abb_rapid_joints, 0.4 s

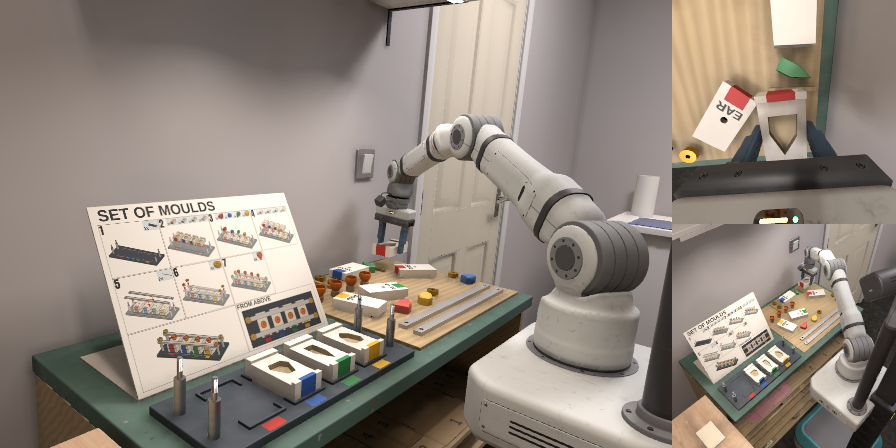R joints 31 59 54 3 63 -127, 694 -369 955, 8 1 -100, 99 8 8, 59. Torso joints 545. Base. Camera -123 848 1286, 64 -75 -18, -75 -66 6
MoveAbsJ [31.0,59.1,53.9,3.0,63.4,-126.9], vmax, fine, tool0;
g_MoveTo 58.8;
Set_torso [544.8];
Set_base [0.0,0.0,0.0];

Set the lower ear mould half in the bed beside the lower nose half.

MoveAbsJ [25.6,41.2,82.2,3.1,53.8,-133.8], vmax, fine, tool0;
g_MoveTo 52.8;
Set_base [-0.1,0.0,0.0];
